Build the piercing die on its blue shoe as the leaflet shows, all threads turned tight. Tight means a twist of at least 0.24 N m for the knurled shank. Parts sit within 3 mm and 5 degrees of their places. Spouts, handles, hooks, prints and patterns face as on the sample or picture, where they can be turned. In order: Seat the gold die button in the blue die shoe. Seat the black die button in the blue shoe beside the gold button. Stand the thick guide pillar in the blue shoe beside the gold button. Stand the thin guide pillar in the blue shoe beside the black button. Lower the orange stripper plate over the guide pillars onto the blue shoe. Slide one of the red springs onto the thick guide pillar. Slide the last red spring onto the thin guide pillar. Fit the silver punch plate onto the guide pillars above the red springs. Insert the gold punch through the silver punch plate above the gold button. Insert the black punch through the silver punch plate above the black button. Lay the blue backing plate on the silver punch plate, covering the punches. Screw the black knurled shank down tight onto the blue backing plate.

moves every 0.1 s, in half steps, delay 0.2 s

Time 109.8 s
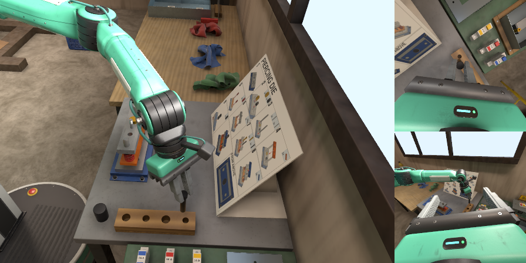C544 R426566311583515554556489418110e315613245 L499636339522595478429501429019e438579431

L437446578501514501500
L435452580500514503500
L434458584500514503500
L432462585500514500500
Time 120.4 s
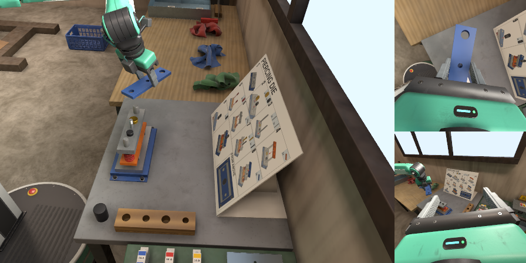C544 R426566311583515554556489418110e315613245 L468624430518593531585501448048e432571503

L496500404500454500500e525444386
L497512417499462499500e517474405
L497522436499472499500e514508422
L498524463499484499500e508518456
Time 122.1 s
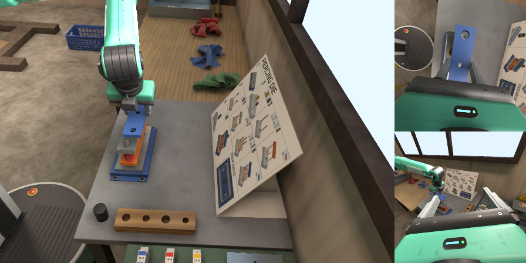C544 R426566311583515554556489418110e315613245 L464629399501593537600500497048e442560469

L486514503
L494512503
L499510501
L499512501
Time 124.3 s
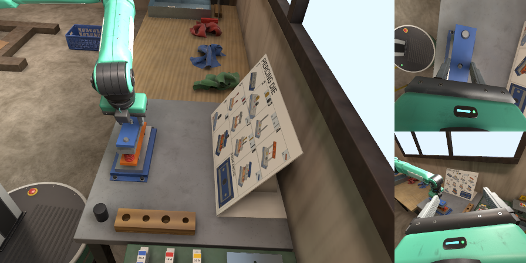C544 R426566311583515554556489418110e315613245 L459639399501593537600500497048e442565469

hold
hold
L499498501
L499490501
L499478501500502500500
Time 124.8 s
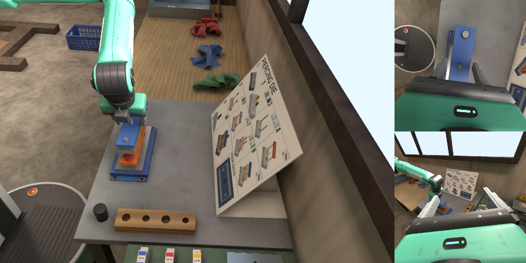C544 R426566311583515554556489418110e315613245 L459639400501593537600500497062e442565469

L496458496499506499500
L493444482496510499490
L488450456492518500500
L484466429489526503500
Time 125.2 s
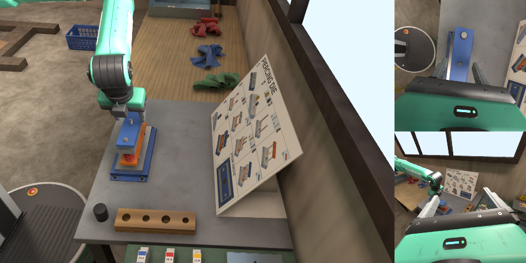C544 R426566311583515554556489418110e315613245 L459633398503593536600500494060e442563469

L480488408486532503500
L479508398484536504500
L477524399482540507500
L477534402482540507500
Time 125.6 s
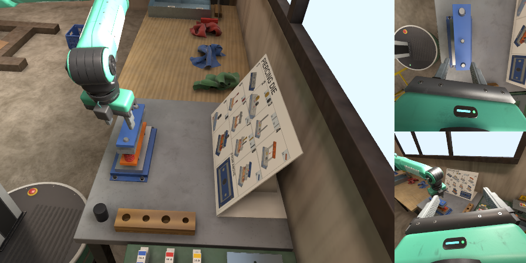C544 R426566311583515554556489418110e315613245 L455627381507596527596500474052e442560461

L477544405482540507500
L477552408483540508500
L480558413484538510500
L480564422486536511500
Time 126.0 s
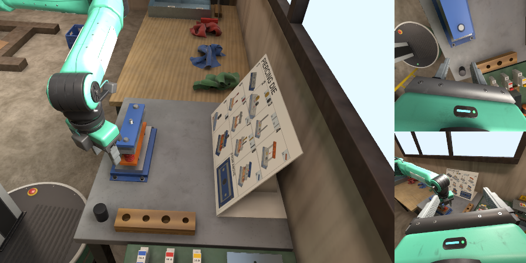C544 R426566311583515554556489418110e315613245 L451634362508599514586500449052e442567447

L482570439487530510500
L488570459490524507500
L495552480494514503500
L497532494
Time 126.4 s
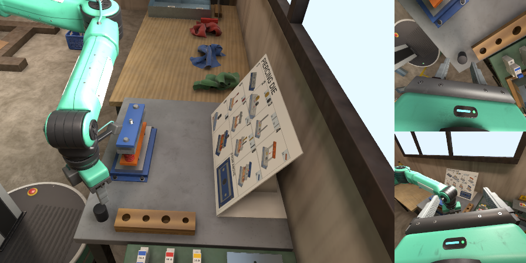C544 R426566311583515554556489418110e315613245 L447650343501600501568500427052e440578436

L497514500
hold
hold
hold
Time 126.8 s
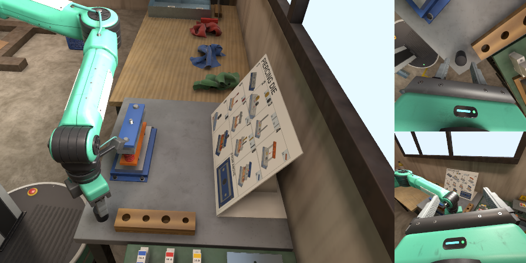C544 R426566311583515554556489418110e315613245 L446657341500600500565500424052e438583433

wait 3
L500510503
L500524503499500501500
L499536501
L499538501
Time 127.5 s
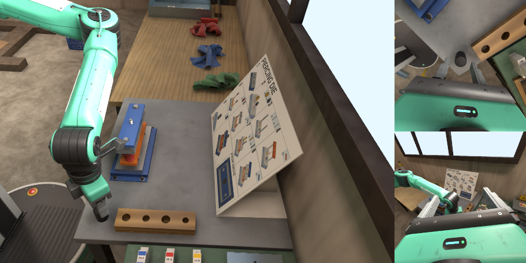C544 R426566311583515554556489418110e315613245 L446658341500600500565500424052e438584433

L499530501
L499520501
hold
L497500503
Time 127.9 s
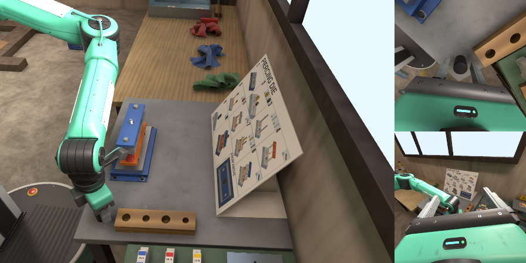C544 R426566311583515554556489418110e315613245 L446666341499600499565500424052e437589432

L497498503500500500460
L499498501500500500460
L499498501500500500460
hold
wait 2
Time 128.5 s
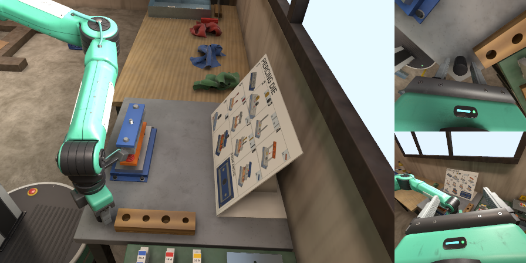C544 R426566311583515554556489418110e315613245 L446667341500600499565500424052e437589432

L499498501500500500461
hold
L499496501
L497486503
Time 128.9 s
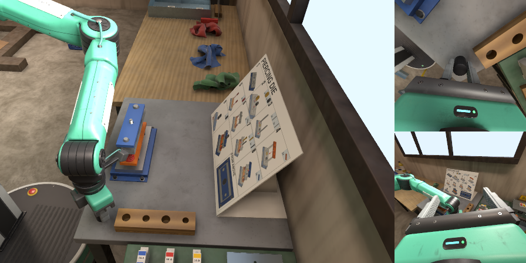C544 R426566311583515554556489418110e315613245 L446667341499600500565500424032e437589432

L499470504
L500442508499494499500
L500418514500488500500
L503406525500482500500
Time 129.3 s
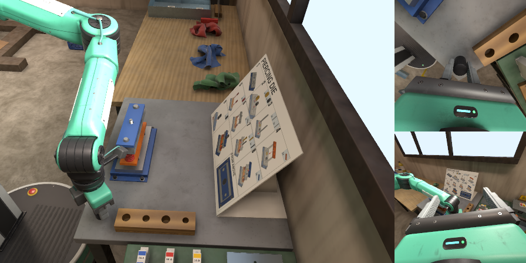C544 R426566311583515554556489418110e315613245 L446663341500600500565500424032e437588433

L505402537500480500500
L508404551500478500500
L509410561500478500500
L510420571501478501500
